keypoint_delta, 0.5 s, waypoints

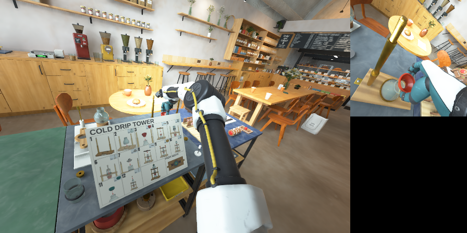R -9 395 747, 0 100 -1, -37 1 93, 51, tips 15 14 124, 24 80 125, 7 80 125, -10 43 56, -22 42 51. Base. Head -57 23. Camera 1323, 7 47 88, 99 -15 0

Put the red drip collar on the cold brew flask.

R500508500496500515506499487t501518497i499490499m500493499r500500500l500500500 B500500500 E500500
